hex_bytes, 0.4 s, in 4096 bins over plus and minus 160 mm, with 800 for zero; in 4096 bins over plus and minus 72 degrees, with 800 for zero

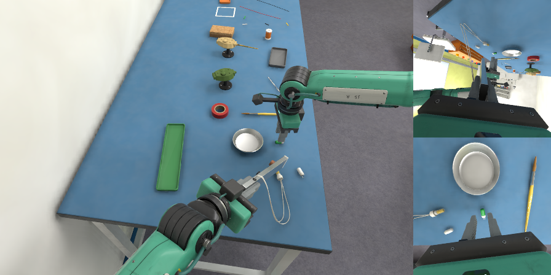R 215 676 534, 0 100 0, -2 0 100, 26. L 82 541 285, 63 45 64, -71 -1 70, 12. Camera 727, -2 79 61, 100 3 0

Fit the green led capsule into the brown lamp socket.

80B80D97A8007FA7ECC39803800805800800800FF0
